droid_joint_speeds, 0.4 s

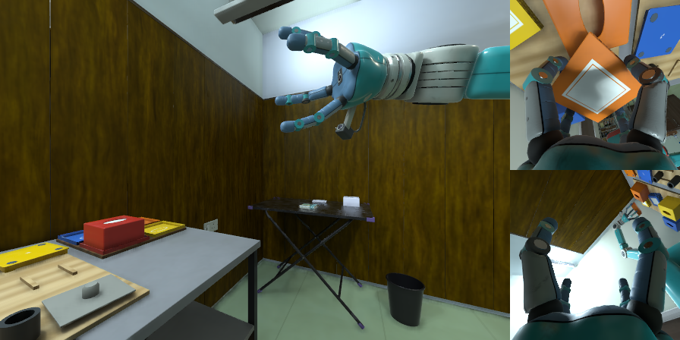R joints 76 64 -55 107 -13 31 26, 449 -46 374, 1 100 -1, -100 1 10, 126, tips 0 -70 123, 70 0 123, 0 70 123, -70 0 123. L joints 50 129 -86 83 -40 79 -40, 176 688 155, 0 -28 -96, 100 8 -3, 101, tips 0 59 124, 56 0 124, 0 -56 123, -55 0 124. Torso joints 380. Base. Head 0 0. Camera 167 0 244, 100 0 0, 0 -100 0

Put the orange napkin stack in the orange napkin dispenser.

[0.00, 0.00, 0.00, 0.00, 0.00, 0.00, 0.00, 0.00, 0.000, 0.000, 0.000, 0.000, 0.000, 0.000, 0.000, 0.000, 0.000, 0.000, 0.000, 0.000, 0.10, 0.09, 0.30, 0.50, 0.23, 0.16, 0.96, 0.32, 0.000, 0.000, 0.000, 0.000, 0.000, 0.000, 0.000, 0.000, 0.000, 0.000, 0.000, 0.000, 0.000, 0.000, 0.000, 0.000, 0.00, 0.00]
